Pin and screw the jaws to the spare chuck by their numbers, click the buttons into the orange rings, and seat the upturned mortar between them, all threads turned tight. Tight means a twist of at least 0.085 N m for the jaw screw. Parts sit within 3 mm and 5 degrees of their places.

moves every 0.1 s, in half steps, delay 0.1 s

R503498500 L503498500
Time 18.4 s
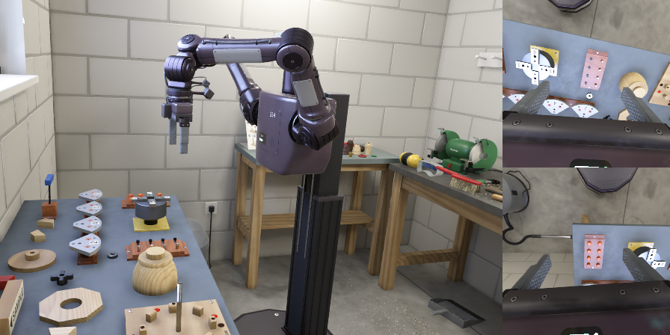C514 R438562648500600500541500409110e475490715 L452563546500600500541500409110e528490543

R503496500 L503496500
R503488500e497490495 L503488500e494490500
R503478500e496478496 L504478501e494480500
R503468500e496468496 L503468503e494470500
R503460503e498460496 L504460501e495462503
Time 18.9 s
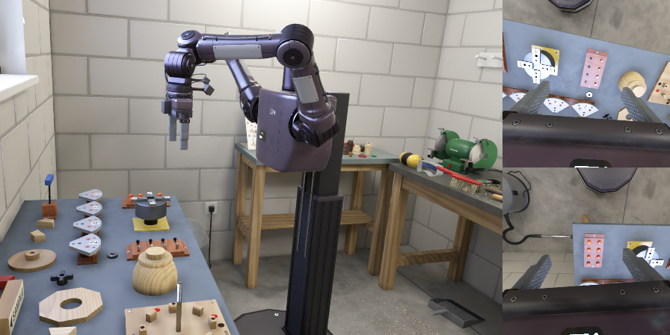C514 R438559647500600500541500409110e475487715 L452559546500600500541500409110e529488543

R503450503e500454494 L503452500e495458506
R503446500e501454493 L503446500e493456507
R503452500e500456494 L501452501e493460505
R503458500e497458495 L501460501e493462502
R501460501e497460495 L503462500e494462500
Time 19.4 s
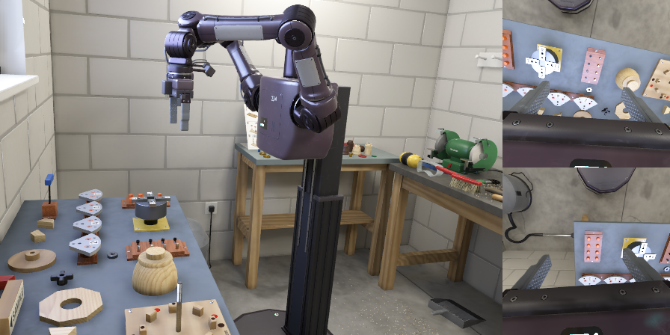C514 R439545648500600500541500409110e475475715 L452546546500600500541500409110e528476544

R501460501e497460495 L503458500e495462503
R503460500e498460496 L503460500e495462503
R503462500e496460496 L503462500e494462500
R504460501e496460496 L503460500e494462500
R503458500e497458495 L503458500e493462502
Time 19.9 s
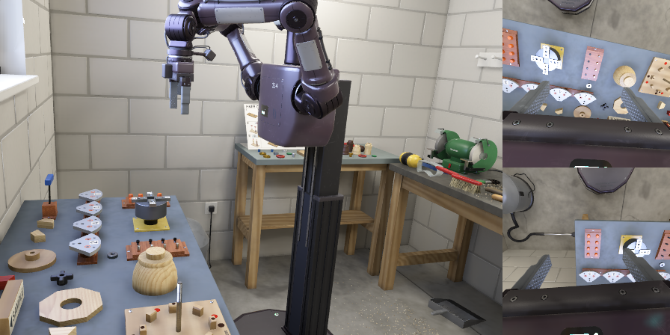C514 R438533648500600500541500409110e475462715 L452534546500600500541500409110e529463544

R503460500e497460495 L504460501e494462500
R503460500e496460496 L503460503e494462500
R504460501e496460496 L501460501e493460502
R503456503e498458496 L503456500e495460503
R501458501e497458495 L504458501e495462503
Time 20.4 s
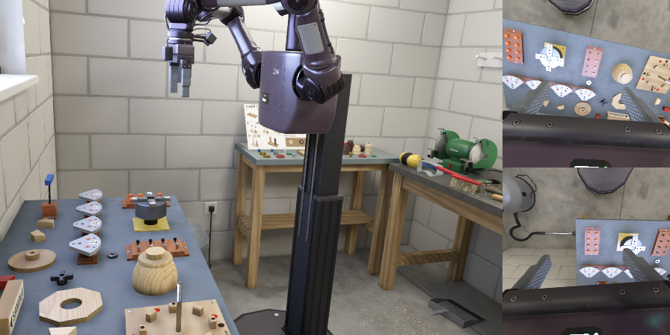C514 R439523648500600500541500409110e475453715 L451524546500600500541500409110e528454544

R503460500e497460495 L504460501e493462502
R503460500e497460495 L503460500e493462502
R503458500e497458495 L503460500e493462502
R503460500e496460496 L503462500e494462500
R504468501e491462498 L503468500e494464498
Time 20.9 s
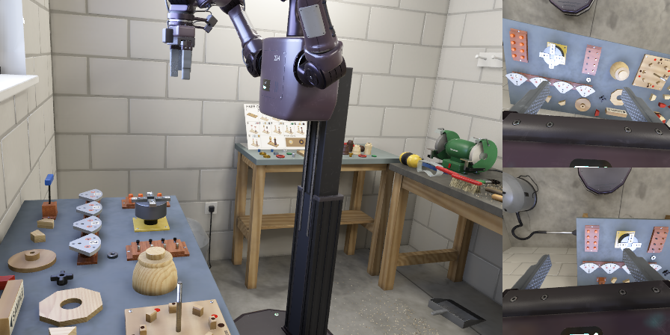C514 R438511647500600500541500409110e475440715 L452512546500600500541500409110e529440543

R504478501e491472498 L504478501e493472496
R503488500e496484496 L503488503e493488499
hold
hold
hold
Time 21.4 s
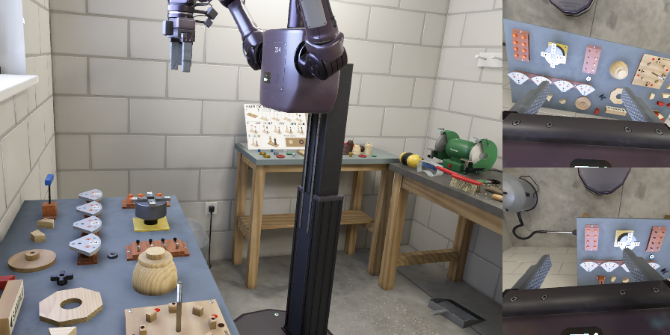C514 R438508647500600500541500409110e475436715 L451509546500600500541500409110e528437543

hold
B501500501
B505502509
B513506522
B522510537
B530514550
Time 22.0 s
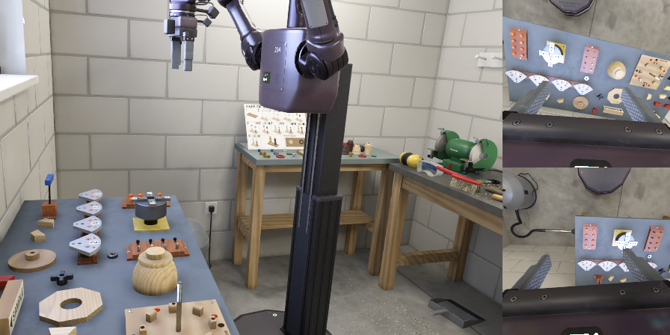C514 R437508644500600499544500410110e470436711 L453508542500600499544500410110e529437540

B536517560
B540519566
B542520570
B542520571
B540520569
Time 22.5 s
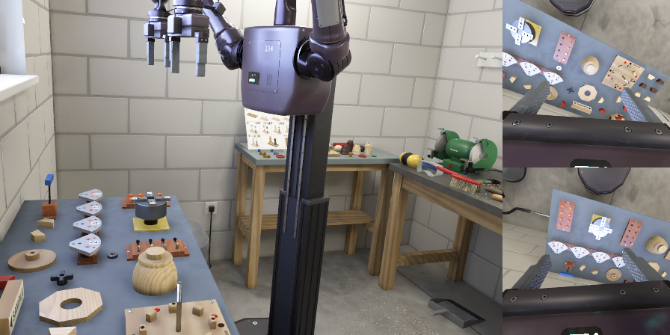C514 R424509592500600500565500424110e438436664 L466509499500600500565500424110e543437517

B536518563
B531515554
B525511543
B518508529
B509504515
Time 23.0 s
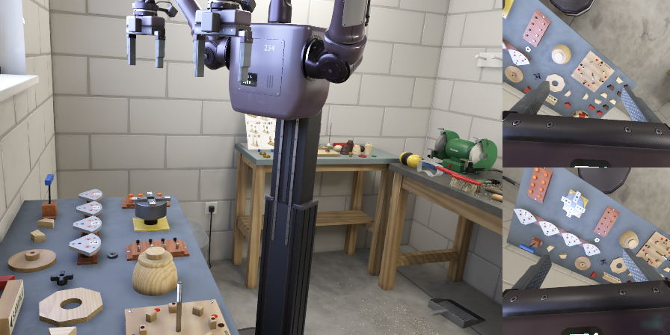C514 R426508554500600501579500438110e426436633 L485509471500600500579500439110e555437505

hold
hold
hold
hold
hold
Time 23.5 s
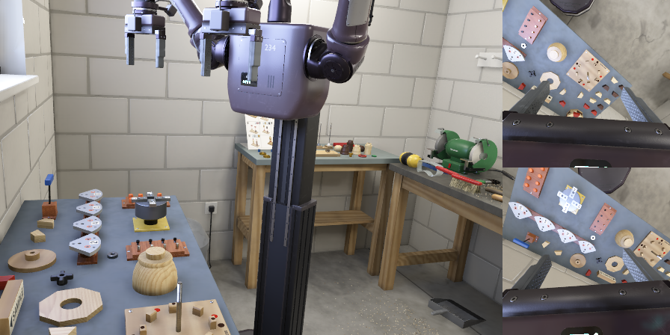C514 R427508552500600500580500440110e424436628 L488508470500600500580500441110e556437504

hold
R503500497
hold
hold
L505498507
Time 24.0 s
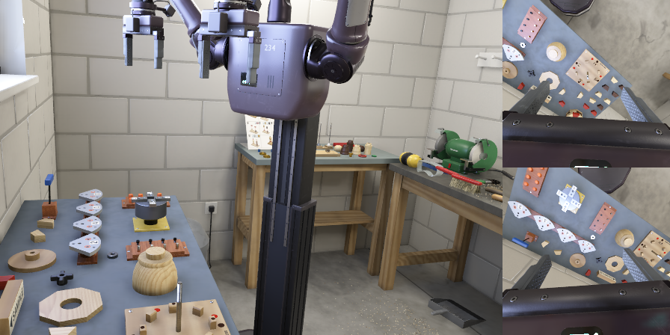C514 R426508550500600500580500441110e424436627 L488509468500600500580500441110e556437503

L510510501500504500500
L519526493500510500500
L536546487500520500500
L550564486500528500500
L561574485500532500500
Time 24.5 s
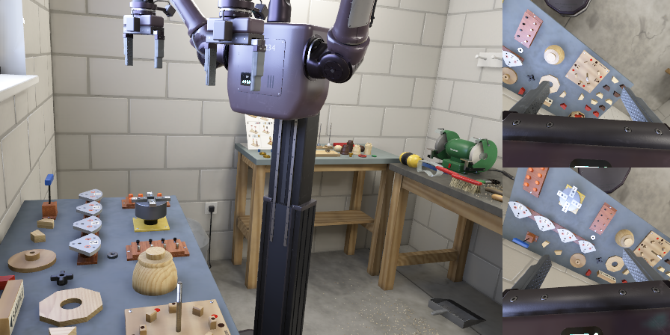C514 R426508550500600500580500440110e424436627 L493517466500600500573500432110e563440499

L566578486500534500500
L563578486500536500500e546542469
R500500503 L560578487500536500500e546552466
L560580484500534500500e546556469
L560580484500534500500e547560472
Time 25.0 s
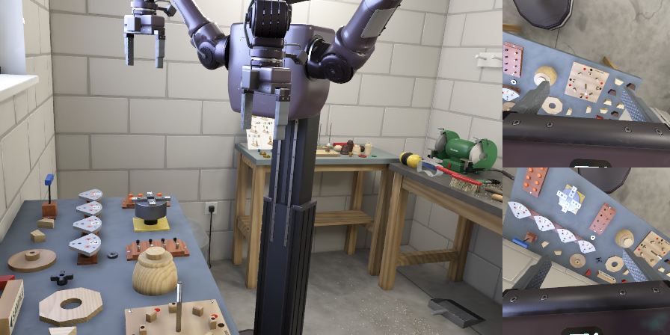C514 R426508550500600500580500441110e424436627 L508536462500600500550500413110e575449493

L561578485500534500500e547564475
L561578485499534499500e544564480
L561578485497536500500e543568485
R502498504 L560576487500534500500e542570489
L557574487500532500500e537564495
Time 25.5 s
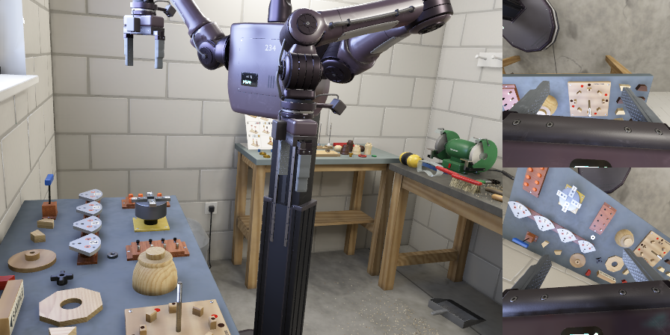C514 R426508550500600500580500441110e424436627 L525559457500600500518500402110e589467487

L552568487499530499500e533554500
L539550492499524499500e521540500
L525530496500514500500e513526501
L511512499499506501500e503512500
Le497504497
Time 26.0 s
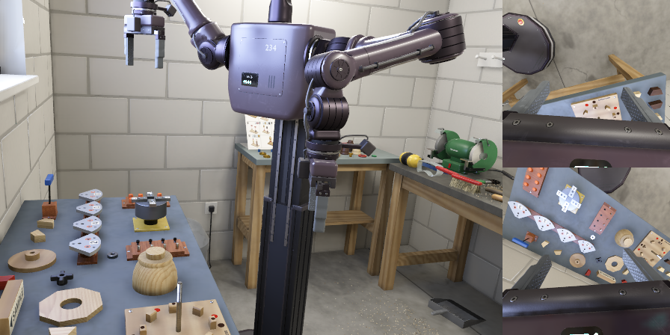C514 R426508550500600500580500441110e424436627 L538576454500600500494500400110e599481487

hold
hold
hold
hold
L499496504
L500496506
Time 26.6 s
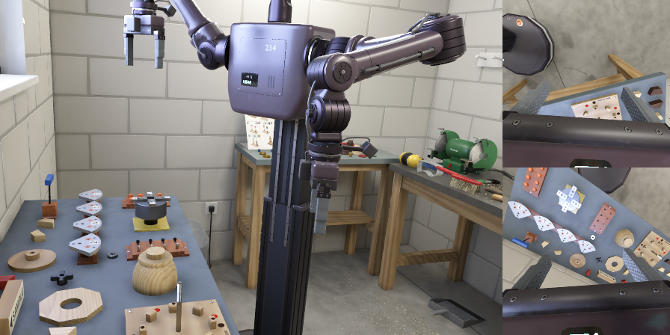C514 R426508550500600500580500441110e424436627 L538576454500600500494500400110e599481488

hold
hold
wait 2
R499500504
R496500507497498497500
R493500507494498495500e498504514
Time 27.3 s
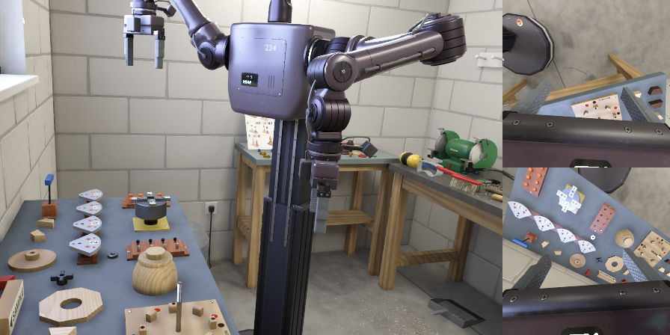C514 R426508550500600500581500441110e424436627 L538575454500600500494500400110e599481488

R491500510491496495500e500504521
R489500512490494494500e499506528
R489500512488494492500e498512533
R489502512487492491500e495516539
R492502512482490490500e493522544
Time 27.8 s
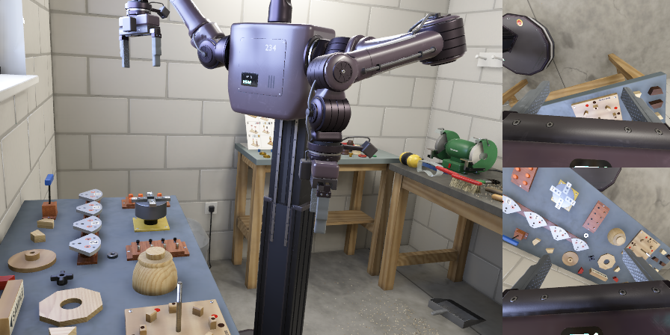C514 R424509552507599491583489445110e424438635 L538576454500600500494500400110e599481488

R496504510479488487500e493526550
R498506509476486484500e492532551
R500508508474484485500e490540550
R503510503472484483500e486548549
R504514498469484483500e483556543 L500498503
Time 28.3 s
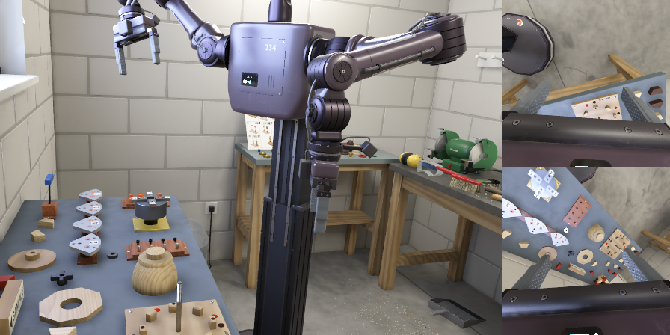C514 R423511553525592470586465464110e421450653 L538575454500600500494500400110e599481488

R501518496468484485500e481562539
R498526493468486485500e478570534
R492538488469488486500e473574524
R488552487474490487500
R486568485478494489500
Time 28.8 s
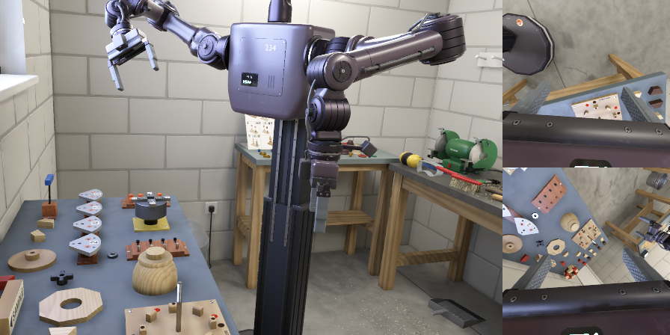C514 R422519550541577451584447486110e416466661 L537575454500600499494499400110e599481488

R488586484480496490500e469592499
R501600484483494493500e471598490
R517606483486490495500e473596482
R533604481489486498500
R551594473487480502500e476596460
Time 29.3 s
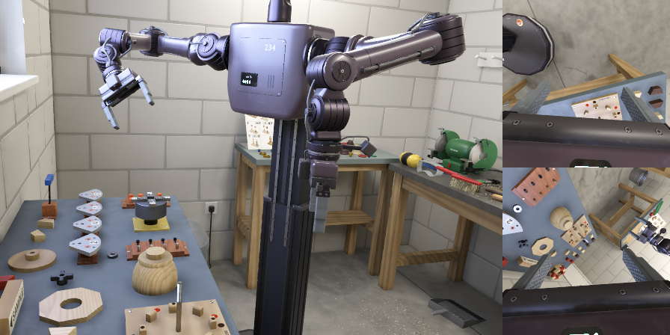C514 R422544545551564442579439503110e408490660 L537575454500600499494499400110e599481488

R565582467486474506500e479592449
R576562460484466512500e479576439
R580544459481460515500e479560428
R578530460480456520500e480546420
R574524465482454524500e479530415
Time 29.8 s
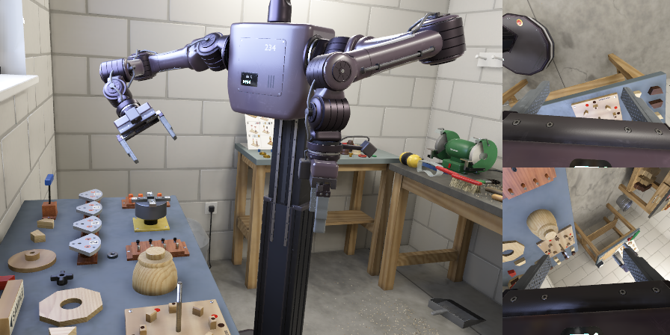C514 R443564533564561453577452541110e402513642 L537575454500600499494499400110e599481488

R570522469482454527500e481514410
R565522475482452527500e484500413
R557522484483450531500e488494411
R549524490485450532500e491484411
R538526494486450533500e495476412
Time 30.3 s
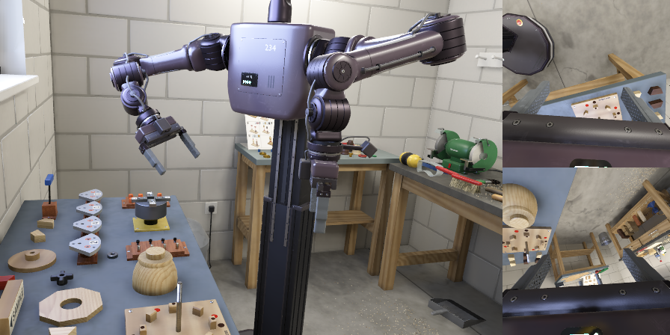C514 R460570526563572472557481580110e398513618 L538575454500600499494500400110e599481488

R525526499488452535500e498466418
R513524503489454536500e503462422
R499524504492454536500e506458430
R486524506494456537500e509450433
R478520507495460536500e512448438
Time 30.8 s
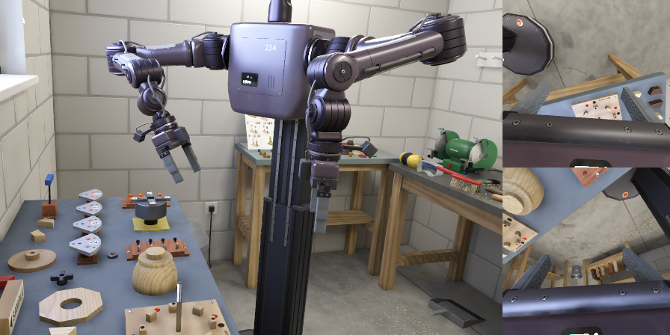C514 R463577526547588489522501598110e398505602 L538575454500600500494500400110e599481488

R471516506496464534500e514452448 Le491500495
R463512505496466531500e514452457
R459510507497470530500e518456462
R459504504499474528500e519460463
R459502504501476525500e518464468
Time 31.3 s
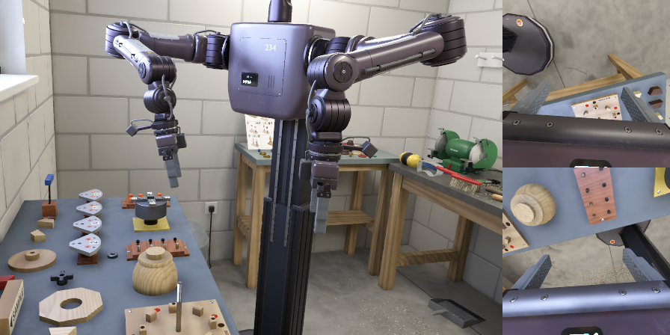C514 R453581526520598497488506599110e401491589 L538576454500600500494500400110e599482488

R463498502501480523500e515468474
R468496503500484518500e514472481
R473496503501488514500
R479496503502492510500
R487498502500494506500
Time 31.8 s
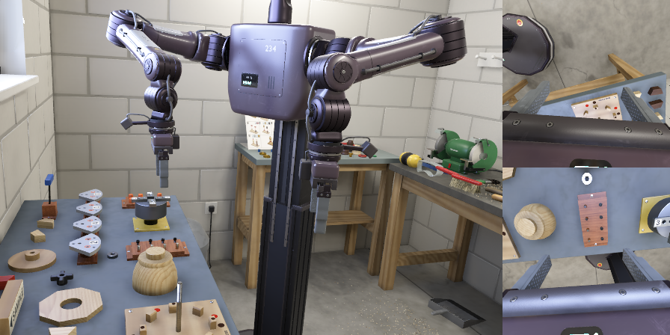C514 R444581526502600500471501596110e405483583 L538575454500600500494500400110e599482488

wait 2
R500498503
hold
R499498504
R500498506
R500498506
hold
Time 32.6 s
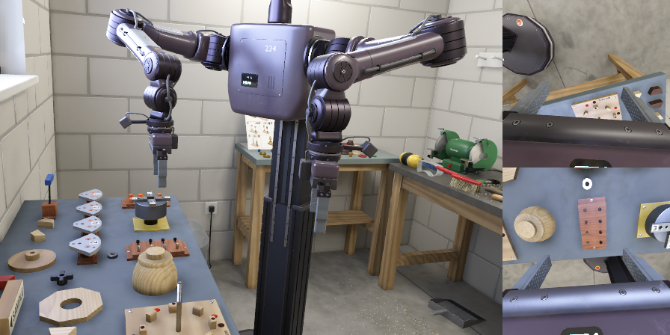C514 R443581526501600500470500595110e405482583 L538575454500600500494500400110e599482488

hold
R507522507500500503460
R516550509500500503460
R523574510500500500460e512538471
R528592511499500499460
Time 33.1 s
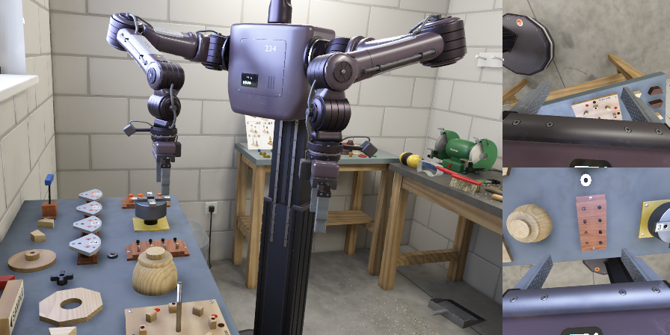C514 R446588527500600500470500595099e406485581 L538575454500600500494500400110e599482488

R529600512500500500460
R528600514499500501460
R528596514499500501460
R525586511499500499460
R516564509499500499465e520538483
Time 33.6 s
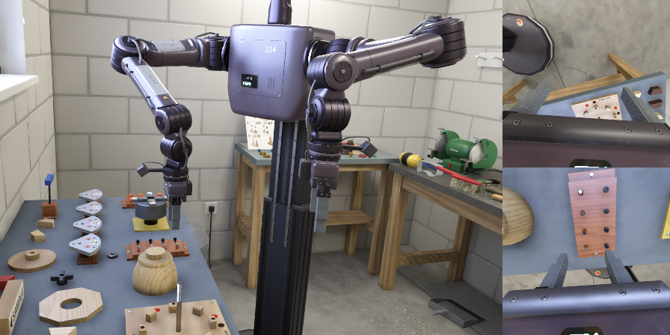C514 R454618530500600501470499595042e412505572 L538575454500600500494500400110e599483488

R510542506
R504522504
hold
hold
hold
R500506500
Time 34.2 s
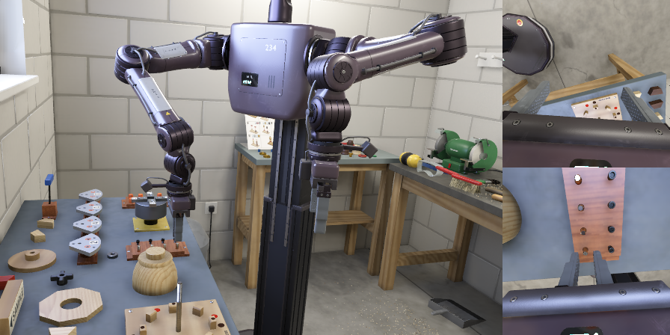C514 R455624530500600500470500595021e414508571 L538575454500600500494500400110e599482488

R500516500
R500522503
R500522503
R499516501
R500510503
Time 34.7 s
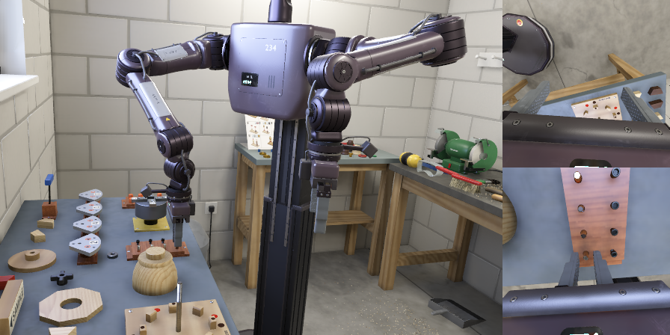C514 R455629530500600500470500595021e415511570 L538575454500600500494500400110e599482488

R500506503
hold
hold
hold
R500498503500498500479
hold
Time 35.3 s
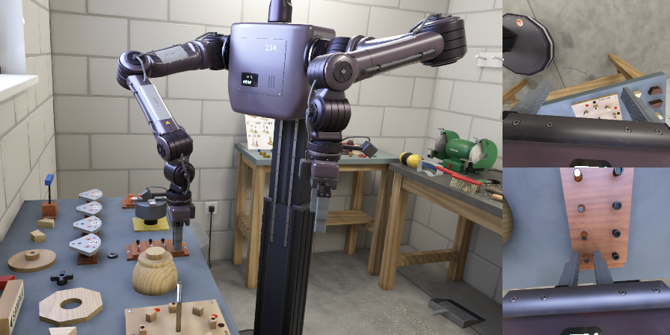C514 R455630530500600500469500595021e415512570 L538575454500600500494500400110e599482488

hold
hold
hold
hold
hold
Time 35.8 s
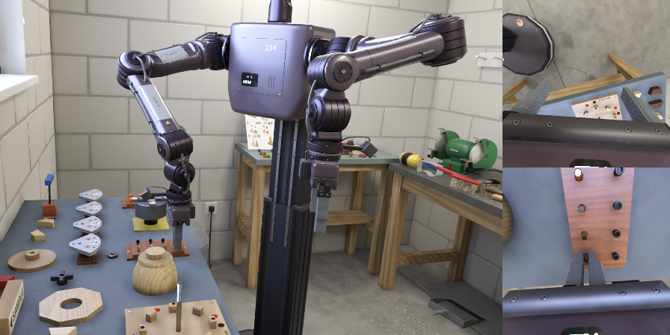C514 R456630530500600500469500595007e415512570 L538575454500600500494500400110e599482488

hold
R499490501
R500474503
R496458510
R492448525
R483444546
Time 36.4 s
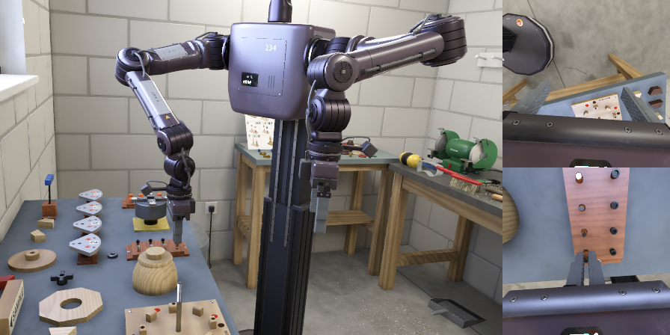C514 R455623531500600500469500595007e412507573 L538575454500600500494500400110e599482488

R474446568e456456552
R468452581e456460565
R468458587500500500500
R467464588e457488596
R466470590e464498607
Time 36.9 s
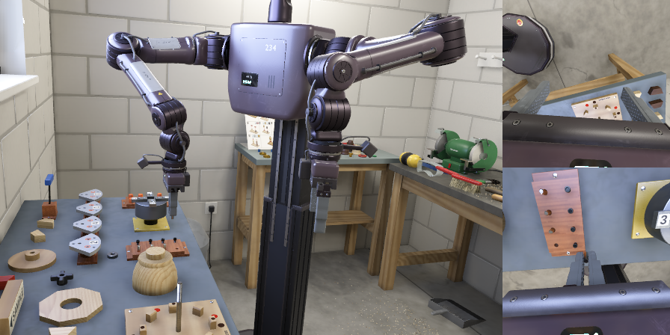C514 R447610551500600499469500595007e399498593 L538575454500600500494500400110e599482488

R464476591e471502616
R463480593e480500624
R466484590e496508628
R469492583e506510623
R476502567e513510597
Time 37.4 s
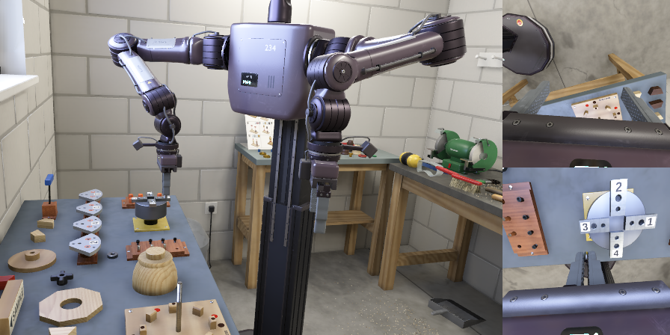C514 R438604573500600500469500595007e395499622 L538575454500600500494500400110e599482488

R484510542e512510559
R491512522
R496506507
hold
hold
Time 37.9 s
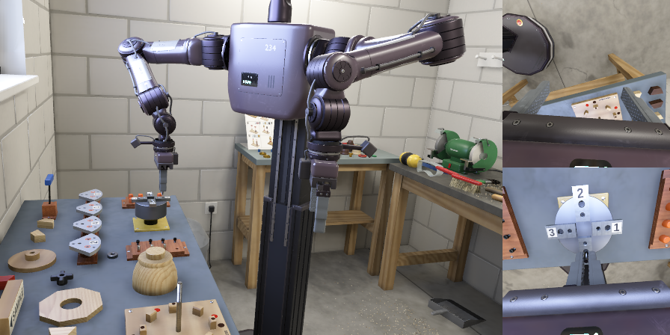C514 R434606583500600500469500595007e398500637 L537575454500600499494500400110e599482488

hold
R502506504
R502512504500502500500
R501512501
R500508500
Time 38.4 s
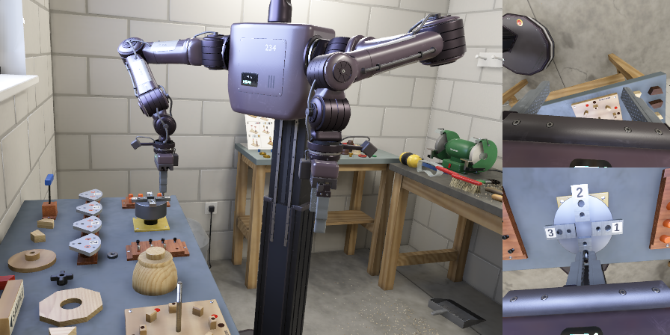C514 R435608583500600500469500595007e398501637 L538575454500600499494499400110e599482488

R500506500
R500504503
hold
hold
R500500503
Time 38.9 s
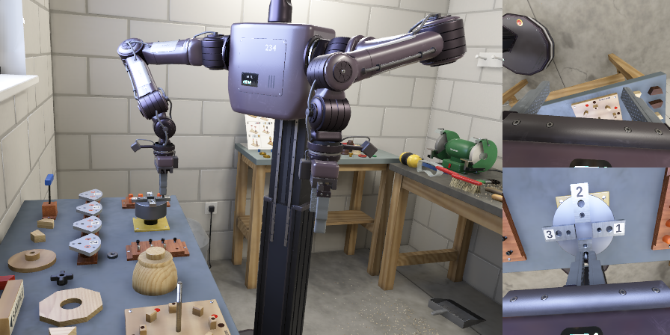C514 R435609583500600500470500595007e398502636 L538575454500600500494500400110e599482488

hold
R500502503
R500506503
R500510503
R500508503
R500506503
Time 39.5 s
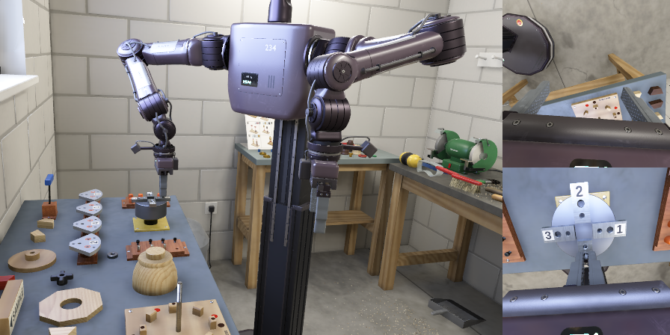C514 R435611583500600500470500595007e398502636 L538575454500600500494500400110e599482488

hold
hold
R500502503500500500514
hold
hold
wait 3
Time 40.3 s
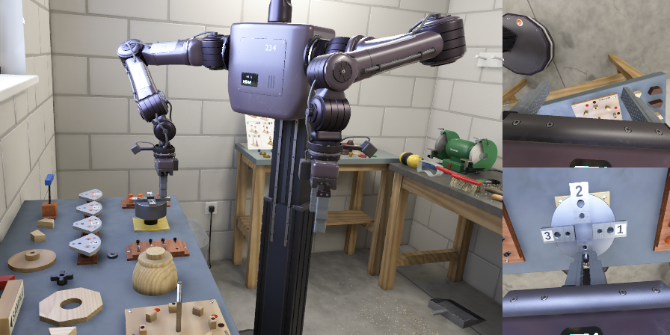C514 R435611583500600500470500595016e398502635 L538575454500600500494500400110e599482488

R500488500
R501472501
R501464496
R506466484
R510476458
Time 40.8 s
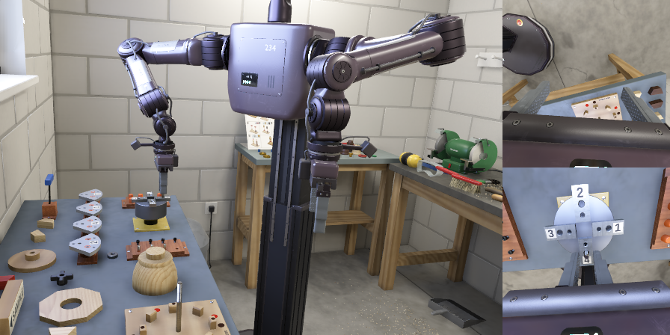C514 R435607583500600500469500595021e398501637 L538575454500600499494500400110e599482488

R519490428
R520504408e489508383
R523516402e499512381
R526522402e510514383
R526526405
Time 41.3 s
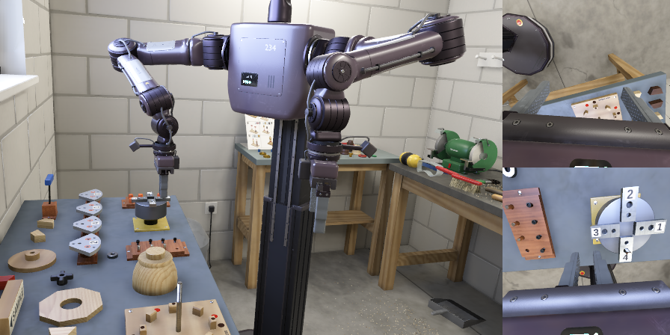C514 R439605562500600500470500595021e396502612 L537575454500600500494500400110e599482488

R523532408
R522536410
R519540415
R517544427
R511542446
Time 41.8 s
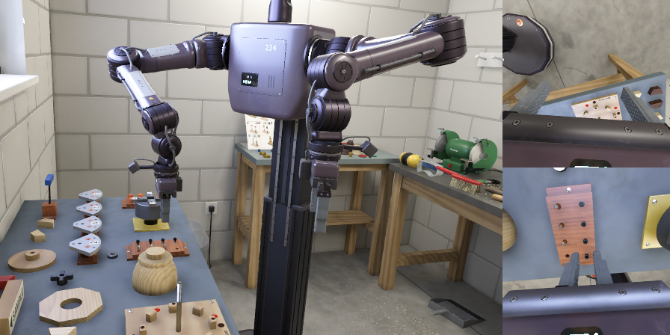C514 R445615536500600501470499595021e404510586 L538575454500600499494499400110e599482488

R507534468
R502522489
R500510500
hold
hold
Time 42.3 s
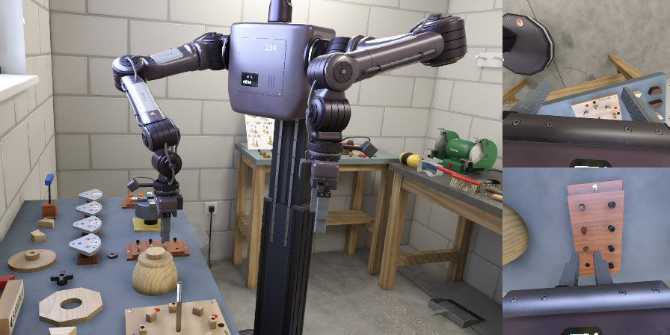C514 R447623527500600500470500595021e410515579 L538575454500600500494500400110e599482488

hold
R501508501
R500520503
R499524504
R499524504
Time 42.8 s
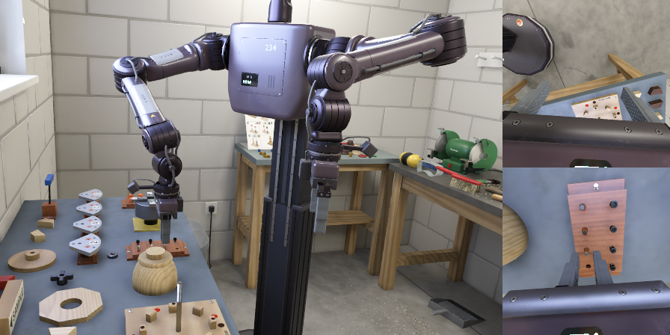C514 R447625527500600500470500595021e410516578 L538575454500600500494500400110e599482488

R500518503
R500512503
R500506503
hold
hold
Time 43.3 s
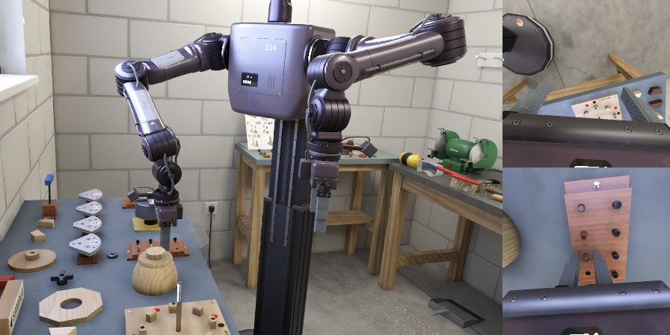C514 R447630527500600500470500595021e412519578 L538575454500600500494500400110e599482488

R500498503499500499479
hold
hold
hold
hold
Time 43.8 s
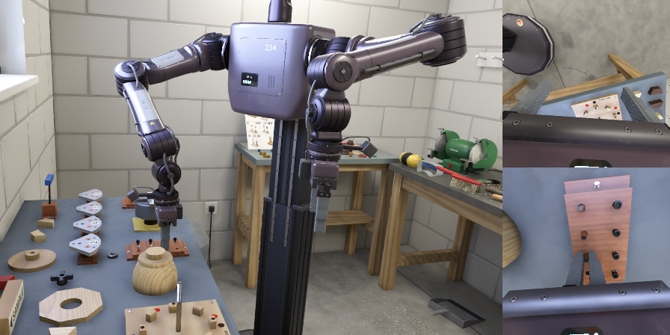C514 R447630527500600500470500595007e411519578 L538575454500600500494500400110e599482488

hold
R499496501
R499482501
R498466506
R493450520e481468512
R487438539
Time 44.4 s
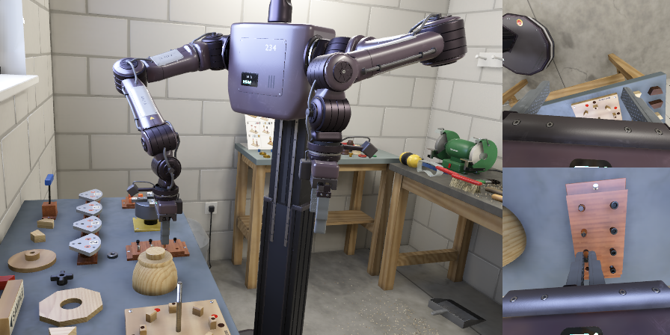C514 R447625528500600500470500595007e410517579 L538575454500600500494500400110e599482488

R479438559
R470442575
R467448586
R465454587
R466460590
